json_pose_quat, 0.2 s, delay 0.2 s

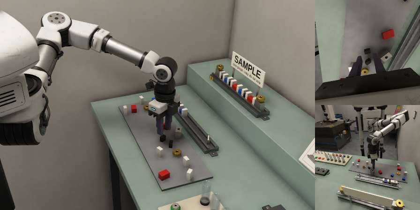R 687 -50 63, 1 0 -100, 99 13 1, 32. Base. Camera 5 -752 751, 58 63 -52, 74 -67 1
{"arm": {"position": [0.687, -0.050, 0.063], "rotation": [0.003, 0.660, 0.752, 0.002], "gripper": 0.032}, "base": [0.000, 0.000, 0.000]}

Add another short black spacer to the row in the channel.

{"arm": {"position": [0.688, -0.049, 0.055], "rotation": [0.003, 0.651, 0.759, 0.001]}}
